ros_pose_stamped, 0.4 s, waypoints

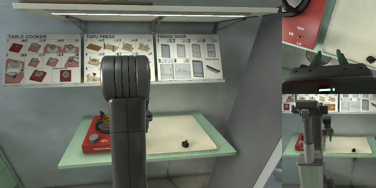R 514 -62 117, 0 1 -100, 41 -91 -1, 51. Base. Head -5 24. Camera -77 -8 618, 91 -8 -41, -9 -100 0
pose: {position: {x: 0.5142, y: -0.0618, z: 0.1175}, orientation: {x: -0.978, y: -0.207, z: 0.001, w: 0.003}}
gripper: {position: 0.0505}
base: {forward: 0.0000, left: 0.0000, turn_left: 0.000}
head: {pan: -0.086, tilt: 0.418}

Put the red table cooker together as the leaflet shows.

pose: {position: {x: 0.5077, y: -0.2260, z: 0.0871}, orientation: {x: -0.998, y: -0.067, z: 0.000, w: 0.001}}
